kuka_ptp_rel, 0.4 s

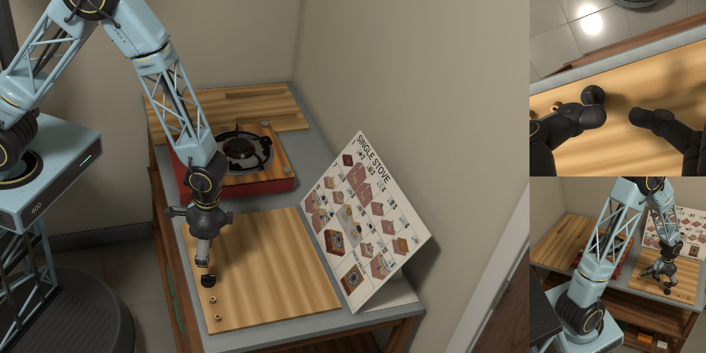R joints -15 29 -6 126 7 24 -104, 565 87 79, 0 0 -100, -29 96 0, 24, tips 0 -25 158, 30 116 165, 0 22 160, -30 119 162. Torso joints 483. Base. Camera 999 -851 1247, -23 72 -65, 93 37 8

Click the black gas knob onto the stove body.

PTP_REL {A1 7.52, A2 1.29, A3 4.44, A4 -2.43, A5 -4.58, A6 0.90, A7 -15.82}
SET_ring({ring_x 0.0, ring_y 1.9, ring_z -1.2})
SET_torso({t1 -1.5})
